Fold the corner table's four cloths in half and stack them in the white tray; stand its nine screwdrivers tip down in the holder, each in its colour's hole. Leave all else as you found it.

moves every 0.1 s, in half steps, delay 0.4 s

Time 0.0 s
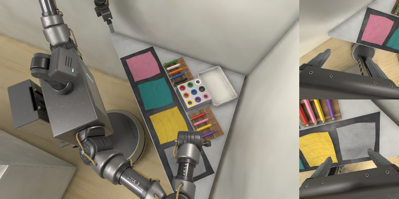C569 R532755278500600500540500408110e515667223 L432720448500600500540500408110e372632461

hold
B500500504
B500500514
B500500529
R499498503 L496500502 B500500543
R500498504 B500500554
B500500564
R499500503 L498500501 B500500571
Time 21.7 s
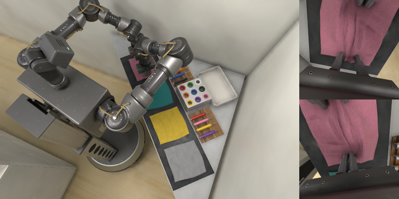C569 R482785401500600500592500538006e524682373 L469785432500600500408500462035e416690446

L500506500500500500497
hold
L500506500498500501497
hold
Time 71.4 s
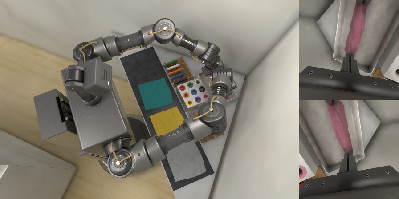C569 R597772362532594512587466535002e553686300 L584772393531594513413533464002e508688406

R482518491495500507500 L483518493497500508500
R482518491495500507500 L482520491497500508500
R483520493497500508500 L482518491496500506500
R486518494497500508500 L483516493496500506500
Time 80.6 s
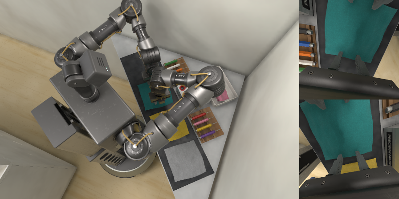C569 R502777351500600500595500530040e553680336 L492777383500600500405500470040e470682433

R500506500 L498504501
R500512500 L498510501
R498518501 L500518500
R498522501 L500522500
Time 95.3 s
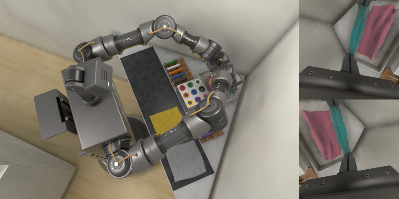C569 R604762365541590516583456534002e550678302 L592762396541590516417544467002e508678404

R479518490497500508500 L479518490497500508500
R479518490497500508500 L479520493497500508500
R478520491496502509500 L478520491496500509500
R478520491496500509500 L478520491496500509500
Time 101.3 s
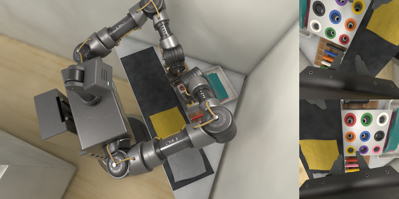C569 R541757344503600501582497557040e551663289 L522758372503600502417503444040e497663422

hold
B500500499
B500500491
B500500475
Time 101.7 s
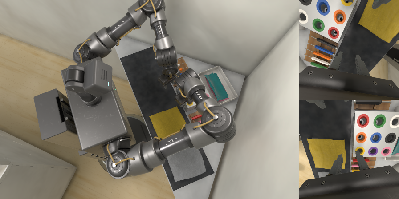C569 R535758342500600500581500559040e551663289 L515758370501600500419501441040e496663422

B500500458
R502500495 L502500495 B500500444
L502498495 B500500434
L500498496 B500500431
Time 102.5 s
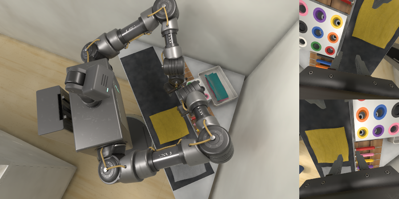C569 R538758324500600500589500545040e546663269 L523758355500600500411500455040e513663409

R500498504 L499498503 B500500485
R499498507 L498498505500498500500
hold
hold
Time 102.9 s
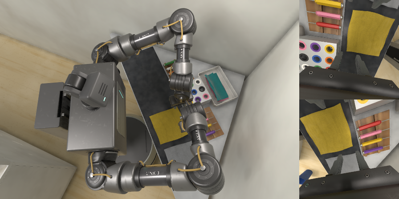C569 R538758304500600500596500529040e536663249 L529758337500600500404500472040e528663392

L502500499
hold
hold
hold
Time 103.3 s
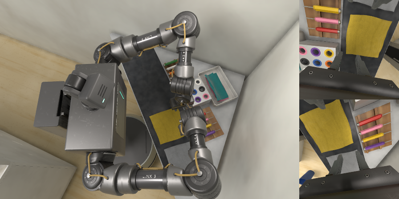C569 R538758302500600500597500526040e534663246 L529758334500600500404500474040e530663390

R491506500500498500500 L489506501500498500500
R479514499500496500500 L477514498500496500500
R468522498500494500500 L462522497500494500500
R460526500500492500500 L451526496500494500500
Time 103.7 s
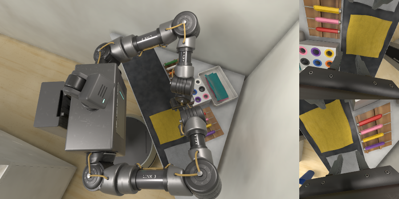C569 R538758302500600500597500526040e534663246 L529758334500600500404500473040e530663390

R456530502500492500500 L446530496500492500500
R455532500500492500500 L445532497500492500500
R459534498500492500500 L450534498500492500500
R464536500500492500500 L456536497500492500500
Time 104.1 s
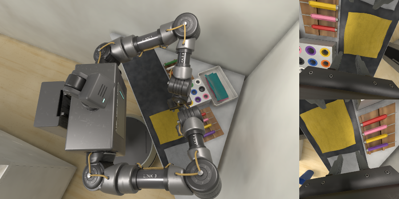C569 R534760302500600500596500529040e535665247 L525760334500600500404500471040e531665389

R475538499 L470538497
R487538500 L484538499
R493540499 L494540501e507532487
R498540501 L498540501
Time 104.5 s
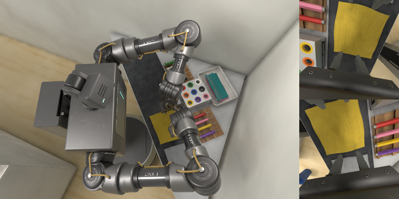C569 R525767302500600500594500534040e536670249 L514767333500600500406500466040e533670384

R500532500 L499532498
R500524500 L500522500
R500512500 L500512500
hold
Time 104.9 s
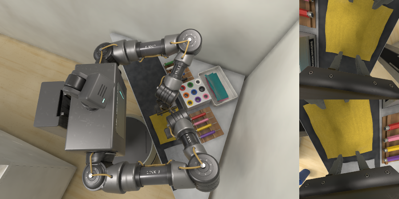C569 R522775302500600500593500536040e538676252 L510775333500600500407500463040e535677380

hold
hold
R500504500 L500504500
R502510499e500504500 L498510501
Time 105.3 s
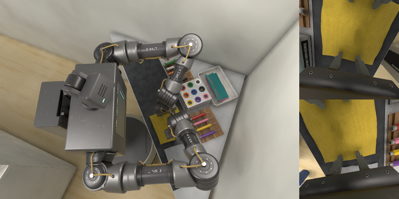C569 R522780302500600500593500536040e539681252 L510780333500600500407500464040e536682379

R501516497e501508502 L498516501
R499516498e502510499 L499518498
R500514500e503510501 L499514498
R500512500 L500512500
R500508500 L500506500
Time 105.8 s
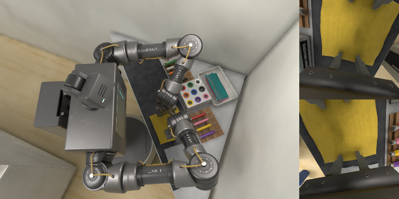C569 R522782302500600500593500536040e539682253 L509782333500600500407500464040e536683379

L498506501
R500504500
hold
hold
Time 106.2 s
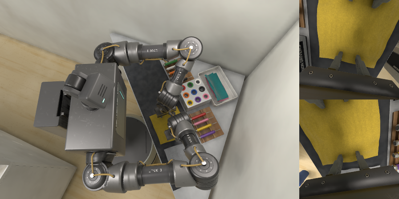C569 R522784302500600500593500536040e539684253 L509785333500600500407500464040e536686378

R500504500500500500497 L500504500500500500497
hold
R500504500502500499497
L500504500500500500497
R503504501500500500497
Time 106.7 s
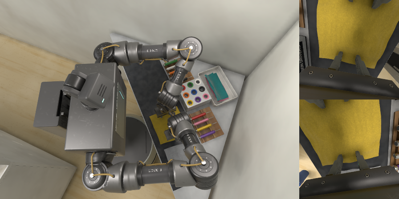C569 R522785302500600499593500536040e539684253 L509785333500600500407500464040e536686378

L501504502500500500497
R503504501500500500497
L501504502500500500497
R500504500502500499497
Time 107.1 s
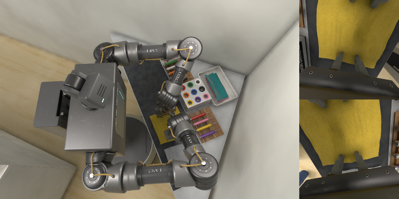C569 R521785302500600500593500536033e539684253 L509785333500600500407500464035e536686378

L501504502500500500497
R500504500500500500497
L501504502500500500497
R503504501500500500497
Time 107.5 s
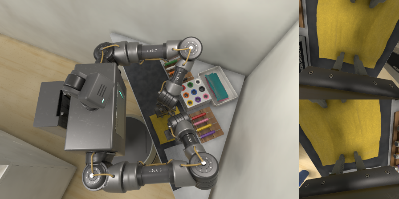C569 R522785302500600500593500536027e539684253 L509785333500600500407500464030e536686378

L501504502500500500497
R503504501500500500497
L503504501500500500497
R502504499500500500497
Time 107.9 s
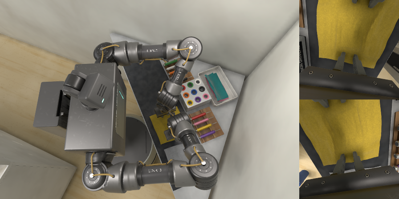C569 R521785302500600500593500536022e539684253 L509785333500600500407500464025e536686379

L501504502500500500497
R500504500500500500497
L500504500500500500497
R500504500500500500497
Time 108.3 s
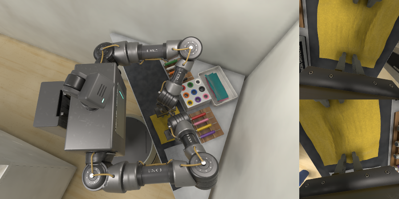C569 R522785302500600499593500537017e539684253 L509785333500600500407500464020e536686379

L501504502500500500497
R500504500500500500497
L500504500500500500497
R500504500500500500497
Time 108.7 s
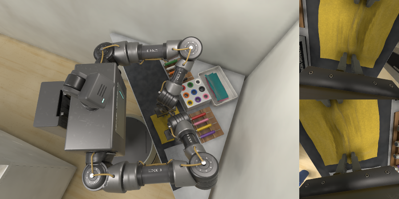C569 R522785302500600500593500537012e539684253 L509785333500600500407500464015e536686379

L500504500500500500497
R501504497500500500497
L501504502500500500497
hold
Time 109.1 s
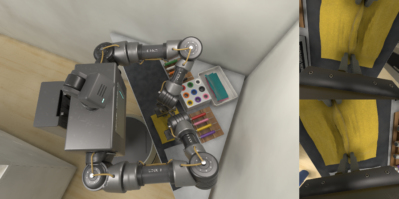C569 R522785302500600500593500536003e539684253 L509785333500600500407500464009e536686379

R500504500500500500508
hold
hold
L501506502501500502508
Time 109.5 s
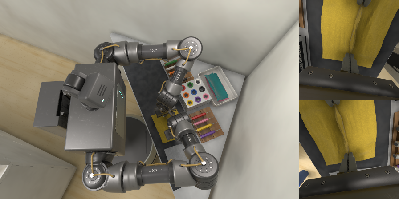C569 R522785302500600500593500537002e539684253 L509785333500600500407500464002e536686379

hold
hold
hold
R501496497501500502507 L501498502500500500507
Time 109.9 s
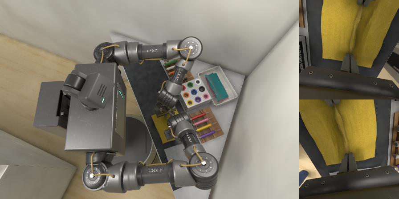C569 R522785302500600500593500537002e539684253 L509785333500600500407500464002e536686379

R501488497 L501490502
R500476500500500500500 L500478500
R500468500 L500468500
R498466501 L500464500
R498466501 L498464501
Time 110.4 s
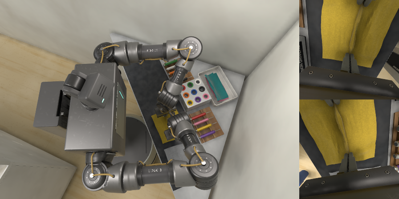C569 R522785302500600500593500537002e539684253 L509785333500600500407500464002e536686379

R500466500 L500466500
R502464499 L500466500
R499466498 L500466500
R500466500 L502466499
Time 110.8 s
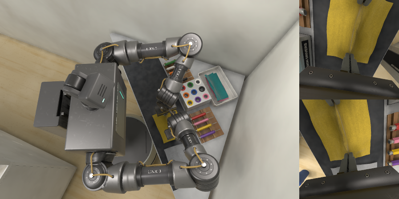C569 R522779302500600500593500537002e539679252 L509779333500600500407500464002e536681380

R502466499e490466494 L504466500e488462504
R505466497 L508466498
R507466496500504500500 L514464497500504500500
R509462496500510500500 L521462496500508500500
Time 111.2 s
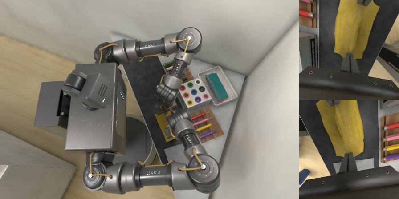C569 R522771302500600500593500537002e537673250 L509771333500600500407500464002e534674381

R514458493500514500500 L528460497500514500500
R518458491500518500500 L534458496500518500500
R521458492500520500500 L540458495500520500500
R522458491500520500500 L544458494500520500500
